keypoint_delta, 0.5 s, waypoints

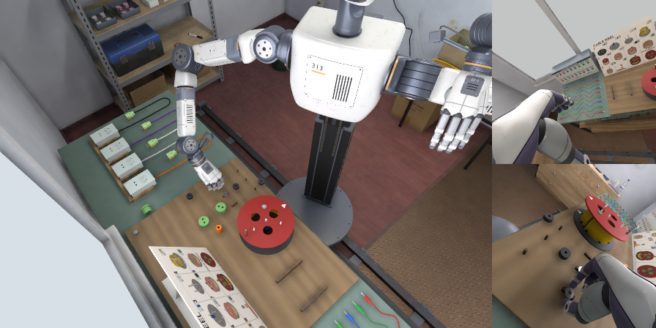R -202 1149 728, 0 100 0, 75 0 -66, 10, tips 16 28 124, 16 64 126, 7 44 74, -10 40 66, -21 39 60. L 422 609 522, 0 100 0, 46 0 89, 96, tips 15 12 123, 21 -106 124, 4 -106 125, -13 -107 122, -28 -104 102. Base. Camera 1177, -5 81 58, 100 7 0

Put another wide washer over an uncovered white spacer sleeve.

R501504499507500493491500507t500505499i501494499m500500497r500501498l500501498 L500500500 B500500500
